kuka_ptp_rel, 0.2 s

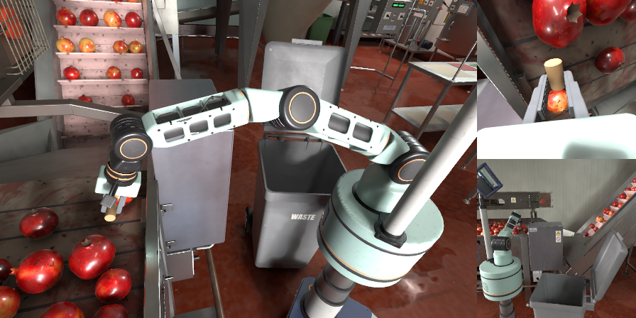R joints -33 64 34 41 -35 61 -79, 625 578 1185, 25 25 -94, 66 66 35, 22. Torso joints 307. Camera 173 806 1710, 36 -70 -61, -86 -51 8

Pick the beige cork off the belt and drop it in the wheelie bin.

PTP_REL {A1 1.05, A2 -4.39, A3 -0.18, A4 3.90, A5 0.30, A6 -0.70, A7 2.45}
GRIP(14.5)
